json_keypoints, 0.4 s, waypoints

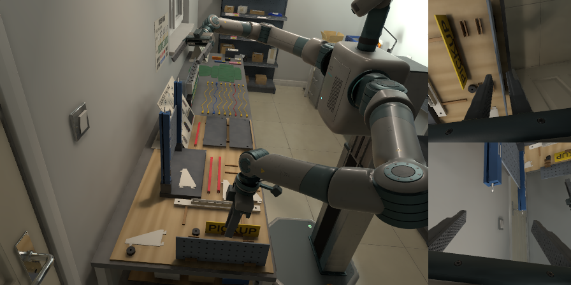R 713 -221 500, 38 80 -47, -87 48 13, 126. L 504 433 168, 17 3 -98, 2 100 3, 26. Base. Camera 587 1045 861, -2 -85 -53, -100 -2 7
{"right": {"points": [668.1, -316.7, 556.5, 776.7, -255.9, 491.1, 650.0, -185.4, 509.8]}, "left": {"points": [482.7, 429.5, 286.1, 504.1, 456.3, 168.8, 503.0, 410.0, 167.2]}, "base": [0.0, 0.0, 0.000]}

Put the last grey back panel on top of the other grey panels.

{"right": {"points": [668.1, -316.6, 556.5, 776.7, -255.9, 491.1, 650.0, -185.3, 509.8]}, "left": {"points": [493.3, 431.3, 217.2, 515.9, 458.4, 100.2, 514.8, 412.1, 98.4]}, "base": [0.1, 0.0, 0.000]}
